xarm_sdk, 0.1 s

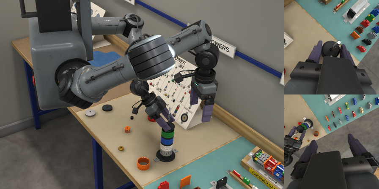R 446 -295 428, 0 0 -100, 0 -100 0, 94. L 433 -61 188, 55 -40 -73, -59 -81 0, 55. Base. Camera -47 -1212 1160, 24 80 -55, 96 -27 3
right.set_servo_cartesian([445.6, -295.1, 427.9, 180.0, 0.0, 0.0])
right.set_gripper_position(850)
left.set_servo_cartesian([432.5, -61.0, 188.0, -179.8, -42.7, -36.2])
left.set_gripper_position(496)
base.move(0.0, 0.0, 0.0)

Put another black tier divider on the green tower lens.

right.set_servo_cartesian([445.7, -295.5, 427.6, 180.0, 0.0, 0.0])
left.set_servo_cartesian([432.6, -60.9, 178.9, -179.8, -42.7, -36.3])
left.set_gripper_position(443)
base.move(0.0, 0.1, 0.0)
